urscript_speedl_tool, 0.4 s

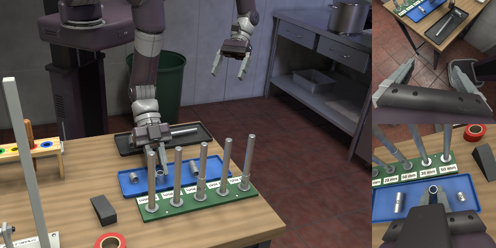R -46 543 710, 26 71 -66, -94 1 -35, 19. L 162 429 1132, -32 73 -60, -81 11 58, 94. Camera 571, 2 49 87, 100 -4 0

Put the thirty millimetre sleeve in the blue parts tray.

speedl(in_tool([0.001, -0.001, 0.002, 0.00, 0.00, 0.00]), a=5) # right
rq_move(129) # right
speedl(in_tool([0.000, 0.000, 0.000, 0.00, 0.00, 0.00]), a=5) # left
rq_move(0) # left
